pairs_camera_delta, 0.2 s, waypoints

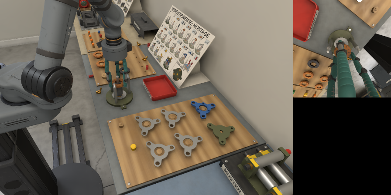R -130 -73 958, -1 73 68, 6 68 -73, 58. Base. Camera 1549, 1 -73 -68

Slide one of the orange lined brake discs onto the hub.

position x=-1 y=+3 z=+3 grip=-8 | base forward=+0 left=+0 turn_left=+0.0
